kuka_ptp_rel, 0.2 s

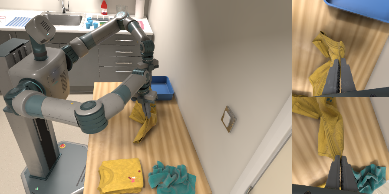R joints 107 23 -95 98 -86 82 2, 645 -42 1009, 22 6 -97, 94 -29 20, 4. L joints 124 42 -117 106 -71 72 7, 608 221 1024, 13 -9 -99, 77 64 5, 5. Torso joints 631. Base. Camera 704 -914 1798, -7 79 -61, 98 16 8

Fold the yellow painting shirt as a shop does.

R: PTP_REL {A1 0.62, A2 -0.13, A3 0.88, A4 -2.72, A5 0.38, A6 0.60, A7 -7.65}
R: GRIP(3.0)
L: PTP_REL {A1 0.95, A2 0.65, A3 0.54, A4 -0.50, A5 -0.79, A6 1.37, A7 -4.01}
L: GRIP(3.4)
